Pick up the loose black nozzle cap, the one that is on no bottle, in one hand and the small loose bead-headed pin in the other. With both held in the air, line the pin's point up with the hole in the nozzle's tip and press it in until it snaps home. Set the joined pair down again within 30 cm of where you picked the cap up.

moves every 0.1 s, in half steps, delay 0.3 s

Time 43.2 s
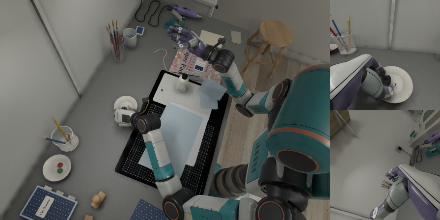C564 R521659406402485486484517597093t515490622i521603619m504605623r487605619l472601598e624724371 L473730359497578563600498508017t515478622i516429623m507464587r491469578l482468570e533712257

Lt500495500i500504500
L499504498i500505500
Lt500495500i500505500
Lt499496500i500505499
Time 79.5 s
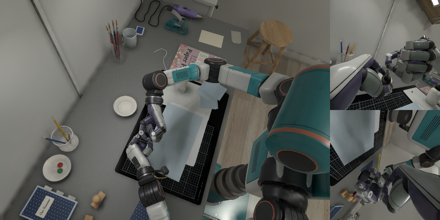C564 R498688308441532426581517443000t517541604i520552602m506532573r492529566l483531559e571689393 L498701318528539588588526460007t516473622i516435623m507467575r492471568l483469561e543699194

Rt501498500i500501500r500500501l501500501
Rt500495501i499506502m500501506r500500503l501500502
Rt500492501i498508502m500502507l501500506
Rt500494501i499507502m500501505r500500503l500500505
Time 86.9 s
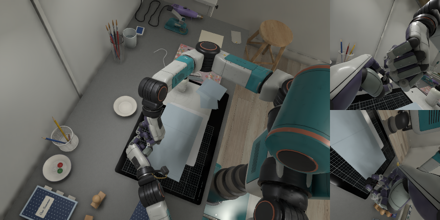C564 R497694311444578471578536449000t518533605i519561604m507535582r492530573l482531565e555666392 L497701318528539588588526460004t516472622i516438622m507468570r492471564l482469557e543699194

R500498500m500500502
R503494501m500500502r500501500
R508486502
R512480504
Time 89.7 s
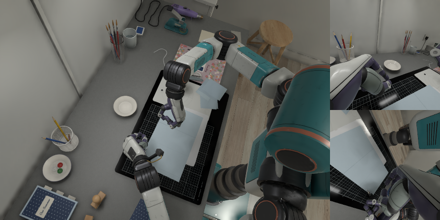C564 R517694329444578471578536449000t518534604i519562604m506536587r491532578l482532570e575666409 L494712321529567568588510453000t515463622i517448620m506464586r491469578l482468570e536702204

L501500502500500500500
Lt500495500i500499501
R501500502 Li500498501
Li500499500
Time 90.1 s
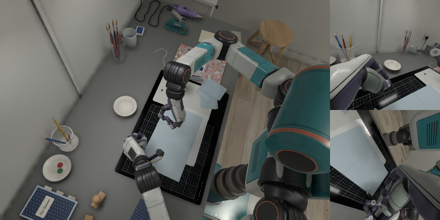C564 R517694329444578471578536449000t518534604i519562604m506536587r491532578l482532570e575666409 L494712322529567568588510453000t515460622i517447620m506463587r491469578l482468570e536702204

Lt500496498
Lt500493497i500504499m500502498r500500498l501500499
L497502492497504499500t500497498i499500500
L494504480496510501500t499509500i499490502m500501499r500500499l501500500
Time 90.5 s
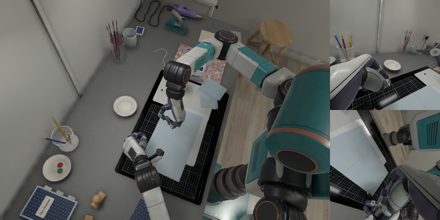C564 R517694329444578471578536449000t518534604i519562604m506536587r491532578l482532570e575666409 L494712322529567568588510453000t516459623i517445621m506463587r491469578l482468570e535702204

L491506472493514500500t499520500i498480503m500501500l500500502
L489508469491516501500t499521500i498480502r500500501
L489508469491516501500
L490508466493516500500
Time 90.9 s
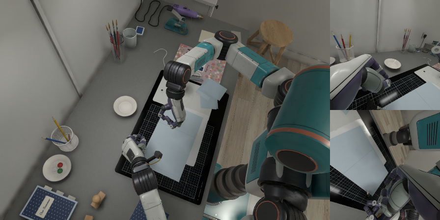C564 R517694329444578471578536449000t518534604i519562604m506536587r491532578l482532570e575666409 L493714317534570563584508446008t515471623i516432623m506464587r491469578l482468570e533698201

L490508466492516498500
L491508468490516499500
L490510470491516501500
L493514474493516500500
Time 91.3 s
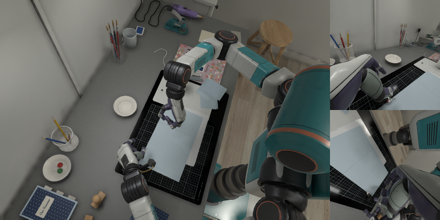C564 R517694329444578471578536449000t518534604i519562604m506536587r491532578l482532570e575666409 L491716310541574554577504436022t515481622i515424623m506464587r491469579l481468571e531692198

L497520481494512499500
L502524489496508501500
L506526498
L507524503
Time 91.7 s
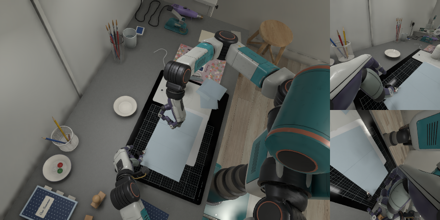C564 R517694329444578471578536449000t518534604i519562604m506536587r491532578l482532570e575666409 L489719305546576546570501429022t515481622i515424623m506464587r491469579l481468571e530690197

L506522506
L506522506
L506520506
L506520506
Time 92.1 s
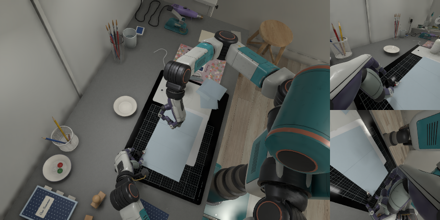C564 R517694329444578471578536449000t518534604i519562604m506536587r491532578l482532570e575666409 L491725305546577545569500428022t515481622i515424623m506464587r491469579l481468571e531692198

L505514504
hold
hold
hold
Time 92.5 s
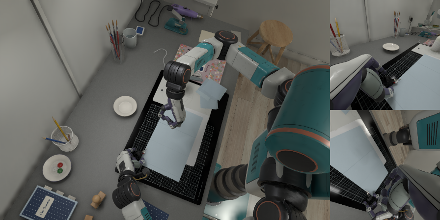C564 R517694329444578471578536449000t518534604i519562604m506536587r491532578l482532570e575666409 L492729306546577545569500428022t515481622i515424623m506464587r491469579l481468571e532694199

R503498501
hold
R497500499
hold
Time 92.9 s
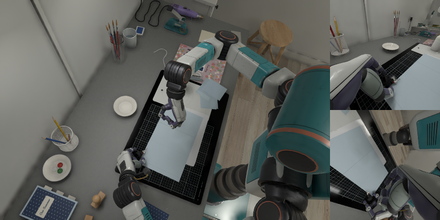C564 R517694330444578471578536449000t518534604i519562604m506536587r491532578l482532570e576666409 L492729306546577544569500428022t515481622i515424623m506464587r491469579l481468571e532694199

hold
hold
hold
hold
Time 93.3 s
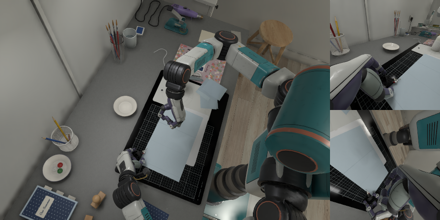C564 R516694329444578471578536449000t518534604i519562604m506536587r491532578l482532570e575666409 L492729306546577545569500428022t515481622i515424623m506464587r491469579l481468571e532694199

hold
hold
hold
hold
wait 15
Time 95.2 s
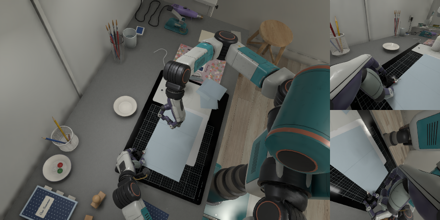C564 R516694329444578471578536449000t518534604i519562604m506536587r491532578l482532570e575666409 L491729306546577545569500428022t515481622i515424623m506464587r491469579l481468571e532694199

L503498501
hold
hold
hold
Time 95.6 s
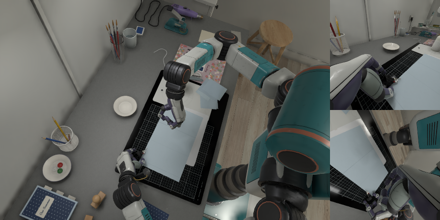C564 R516694329444578471578536449000t518534604i519562604m506536587r491532578l482532570e575666409 L492729306546577545569500428022t515481622i515424623m506464587r491469579l481468571e532694199

hold
hold
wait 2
L500500500
hold
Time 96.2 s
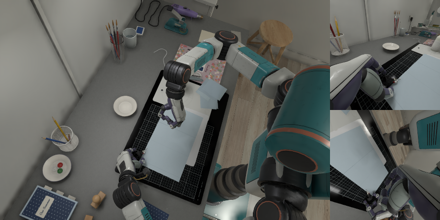C564 R516694330444578471578536449000t518534604i519562604m506536587r491532578l482532570e575666409 L492729306546577545569500428022t515481622i515424623m506464587r491469579l481468571e532694199

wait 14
L501500497
L499502496t500497500i500509500
L499502496t501494500i501512499
Lt500494500i501511499
Lt500495500
Lt500496500i500501500
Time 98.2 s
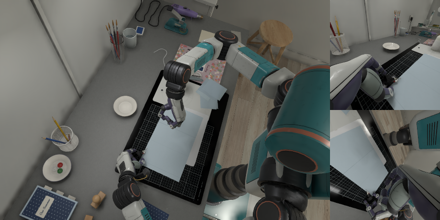C564 R516694330444578471578536449000t518534604i519562604m506536587r491532578l482532570e575666409 L491729305546577545569500428014t515478622i515433623m506464587r491469579l481468571e532694199

Lt500495499i500502500r500500499l501500500
R500500500 L500500500t502484495i502514497m500501497r500501496l501500497
R499500498 Lt503475490i505526491m500502496l502501496
Lt503474489i505528490m501502496r500501496
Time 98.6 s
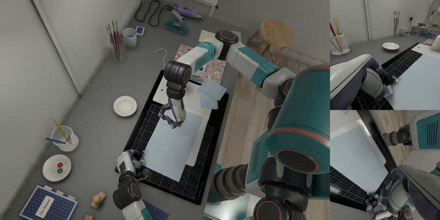C564 R517694330444578471578536449000t518534604i519562604m506536587r491532578l482532570e576666409 L492729305546577544569500428010t515475622i515435623m506464587r491469579l482468571e532694199

Lt503472489i502531488m501502496r500501496l502500496
L500498500t507472489m501502496r500501496l502500496
Lm500501496r500501496
Li505529489m500501496r500501496l501501496
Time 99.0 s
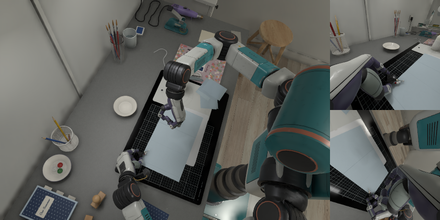C564 R516694329444578471578536449000t518534604i519562604m506536587r491532578l482532570e575667409 L492729305546577545569500428006t512472621i518437623m507466582r491470575l483469566e532694198

Lm500501496r500501496l500501496
Lm500501496r500501496
Lm500501496r500501496l500500498
Lm500500496r500500496l500499498
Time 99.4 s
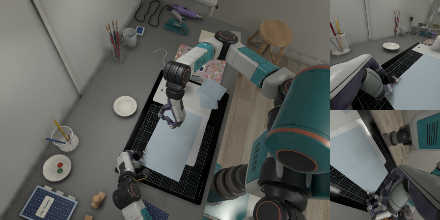C564 R516694329444578471578536449000t518534604i519562604m506536587r491532578l482532570e575667409 L491729305546577545569500428005t516473622i516437622m507468577r491471570l483470560e532694199

hold
Lm500500497r500500497
R500498500498502501500 L502498499m500500497r500500497
R500494500491506501500 L502486499504498495500
R499490498483510499500 L500472500506496491500
R497488495477514498500 L500464500510494486500
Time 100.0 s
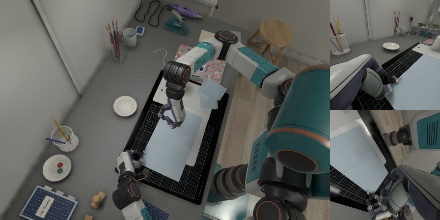C564 R516694329444577471577536448000t518534604i519562604m506536587r491532578l482532570e576667409 L491729305546577545569500428005t516473622i516437622m507468571r492472566l483469557e532694198

R494488494473516499500 L502460499516492480500
R494486494471516500500 L503464498518490476500
R495486496471516500500 L506468498518490476500
R496488493471516500500 L507474500518490476500
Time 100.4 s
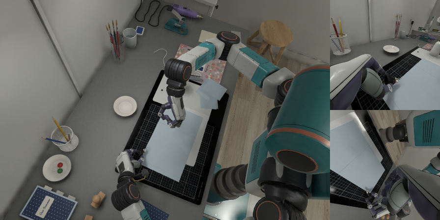C564 R515691328441573464572526436000t518534604i519562604m506536587r491532578l482532570e580670410 L492722305552568552572498431005t516473622i516437622m507468570r492472565l483469557e533693197

R496488493471516500500 L506474498520488475500
R496486493474516500500 L506474498520488475500
R496486493474516500500 L507476500518490476500
R496488493471516500500 L507476500520490475500
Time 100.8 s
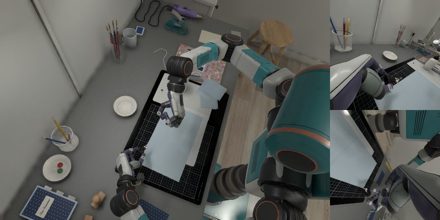C564 R514688327437564457563510423000t518534604i519562604m506536587r491532578l482532570e587674412 L493715306558549565577494437005t516473622i516437622m507468570r492472565l483469557e536695195

R495488496471516500500 L508476502520490475500
R495488496471516500500e530516502 L508474502520490475500
R497486492471516500500 L510472501520488475500
R495488492471516500500 L509476499518488476500e518506491
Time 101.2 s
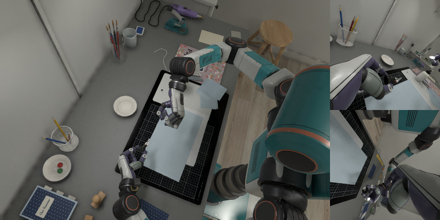C564 R512686326432556453554495416000t518534604i519562604m506536587r491532578l482532570e593679412 L494710306559531574580488441005t516473622i516437622m507468570r492472565l483469557e540697194

R494488494471518500500 L508476502518490476500
R496488493471518500500 L508476502520490475500
R497486492472516501500 L509474503520490475500
R496486491472516501500 L508474502518490476500
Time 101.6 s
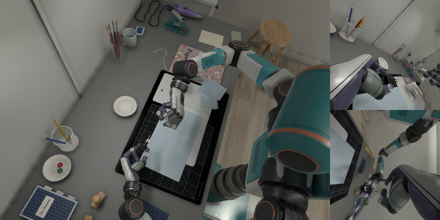C564 R511683324426546450544476413000t518534604i519562604m506536587r491532578l482532570e599683412 L496703306556509582582481446005t516473622i516437622m507468570r492472565l483469557e544699192

R495488492473516499500 L510476501518490476500
R495488492473516499500 L512476500520488475500
R493488490471516500500 L510476501520488475500
R487492487476514499500 L508478502516490480500
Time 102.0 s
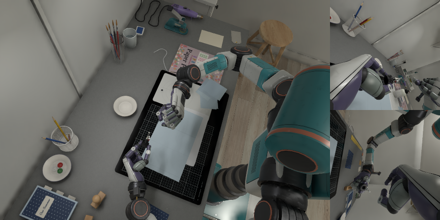C564 R510679323420536452532458415000t518534604i519562604m506536587r491532578l482532570e604690409 L497697307549487586582473449005t516473622i516437622m507468570r492472565l483469557e549702192

R477496484481512500500e490526478 L507484503512494485500
R473502484488508500500e481518481 L506490501506498491500
R476506485 L502496499503498498500
R480506487
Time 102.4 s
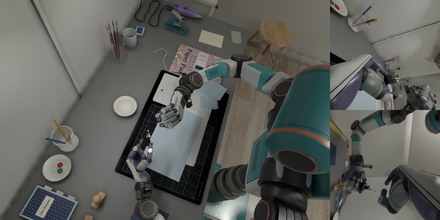C564 R507677320415528455523442422000t518534604i519562604m506536587r491532578l482532570e605697405 L499692307539469587581466452005t516473622i516437622m507468570r492472565l483469557e554705192

R483504489
R490502495
hold
hold
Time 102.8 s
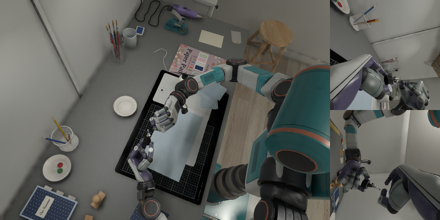C564 R502678317414526456521439423000t518534604i519562604m506536587r491532578l482532570e600699402 L499691307537466586581465452005t516473622i516437622m507468570r492472565l483469557e555705192

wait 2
R496502498
R491504494
R488504493
R492502495
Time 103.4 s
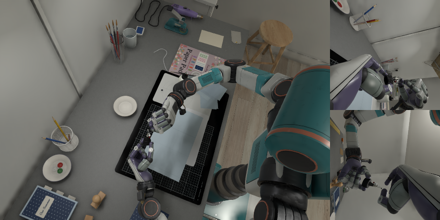C564 R500679317414526456521439423000t518534604i519562604m506536587r491532578l482532570e599699401 L499691307537466586581466452005t516473622i516437622m507468570r492472565l483469557e555705192

R498500497
hold
R500500500 Lt502470488r500499498
hold
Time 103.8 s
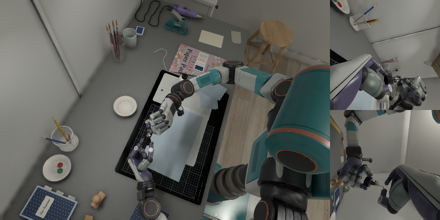C564 R499679316414526456521439423000t518534604i519562604m506536587r491532578l482532570e598700400 L499691307537466586581466452005t516473622i516437622m507468570r492472565l483469557e555705192

hold
hold
Rt500503500i500497499
Rt500505500i501495499
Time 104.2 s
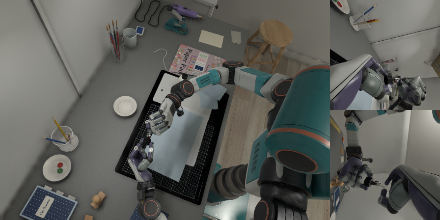C564 R498680316414526456521439423000t518534604i519562604m506536587r491532578l482532570e598700400 L499691307537466586581466452005t515473622i516437622m507468570r492471565l483469557e555705192

hold
Ri501496499
Ri500496499
Rt500501500i500496499 Lt505471488r500500498
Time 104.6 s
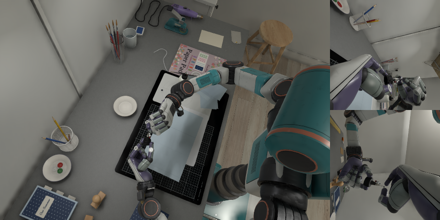C564 R498680316414526456521439423000t518538604i520557604m506536587r491532578l482532570e598700400 L499691307537466586581466452005t515473622i516437622m507468570r492471565l483469557e555705192

Rt500502500
Rt500501500i500499500
Rt500501499i500498499m500500499r500499498l501500500
Rt501503498i501496498m500498496r500499496l501499496
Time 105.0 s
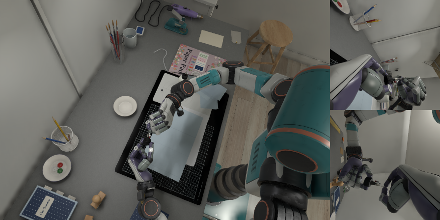C564 R498680316414526456521439423000t518540604i520554603m506536586r491532578l482532570e598700400 L499691307537466586581466452005t515473622i516437622m507468570r492471564l483469557e555705192

Rt500503498
Ri501496498m500498496r500499496l501499496
Rm500498496r500499496l501499496
Rt500503498m501499496r500499496
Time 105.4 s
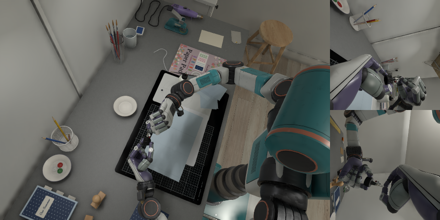C564 R498680316414526456521439423000t518540603i520553603m506534583r491531576l482532567e598700400 L499691307537466586581466452005t516473622i516437622m507468570r492471564l483469557e555705192

Rm501499496r500499496l501500496
Rt500504498m500499496r500499496l501500497
hold
Rm500500497r500499496l501500498
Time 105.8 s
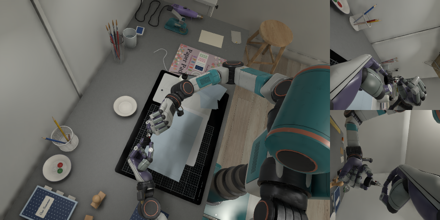C564 R498680316414526456521439423000t518540603i520552603m507533578r492530571l483531562e598700400 L499691307537466586581465452005t516473622i516437622m507468570r492471564l483469557e555705192

hold
hold
R501502497m500500498r500500497
R499504496
R499504496
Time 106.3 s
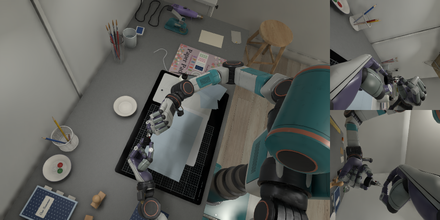C564 R498680316414526456521439423000t518541603i520552603m507532575r492528568l483531559e598700400 L499691307537466586581466452005t516473622i516437622m507468570r492471564l483469557e555705192

R501504497
hold
hold
hold
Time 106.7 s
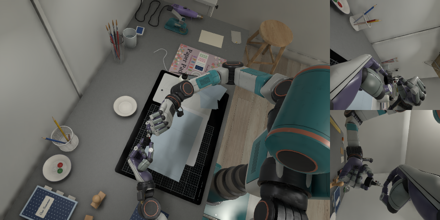C564 R498680315414526456521439423000t517541603i520552603m507532573r492529567l483531559e598700400 L499691307537466587581465452005t516473622i516437622m507468570r492471564l483469557e555705192

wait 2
R501500497
R501502497
R501502497
hold
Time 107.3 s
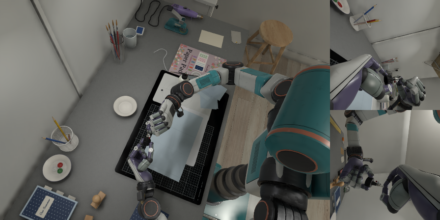C564 R498680315414526456521439423000t517541603i520552603m507532573r492529567l483531559e598700400 L499691307537466586581465452005t516473622i516437622m507468570r492471564l483469557e555705192

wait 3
R500498500
R499496503
R501494504
R501494504
hold
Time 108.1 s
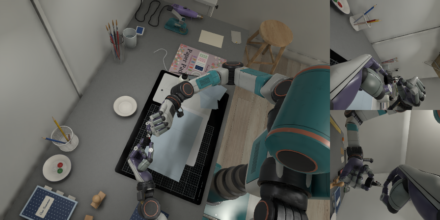C564 R498680315414526456521439423000t517540603i520553603m507532573r492529567l483531559e597700400 L499691307537466586581466452005t516473622i516437622m507468570r492471564l483469557e555705192

hold
Rt502504498i500496497m500500499r500501498
Rt501504498
hold
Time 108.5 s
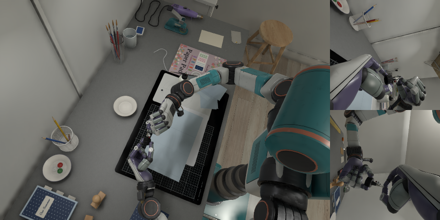C564 R498680316414526456521439423000t517540604i520553603m507532573r492529567l483531559e598700400 L499691307537466586581466452005t517473622i516437622m507468570r492471564l483469557e555705192

Rl500500501
Rr499500498
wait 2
R502500499
R501502497
hold
